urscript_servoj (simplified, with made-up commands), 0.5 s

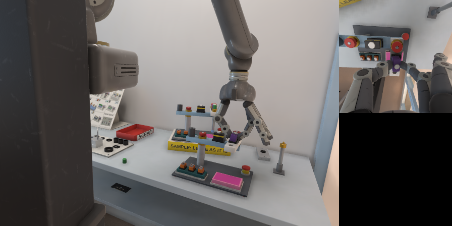R joints 32 41 -17 115 12 30 34, 382 -352 175, -4 -3 -100, -23 -97 3, 13, tips 0 -18 174, 30 107 171, 0 19 178, -30 101 174. Torso joints 914. Base. Camera -338 -290 385, 95 22 -21, 23 -97 4
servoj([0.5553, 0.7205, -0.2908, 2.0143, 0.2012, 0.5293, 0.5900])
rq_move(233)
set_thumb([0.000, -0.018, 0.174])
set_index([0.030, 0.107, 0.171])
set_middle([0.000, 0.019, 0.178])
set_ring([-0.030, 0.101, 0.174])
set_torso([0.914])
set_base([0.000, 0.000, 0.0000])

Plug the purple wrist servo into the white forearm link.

servoj([0.5474, 0.7246, -0.2961, 2.0105, 0.1996, 0.5319, 0.5956])
rq_move(254)
set_thumb([0.000, -0.001, 0.167])
set_index([0.030, 0.108, 0.171])
set_middle([0.000, -0.014, 0.162])
set_ring([-0.030, 0.100, 0.174])
set_base([0.000, 0.000, 0.0002])
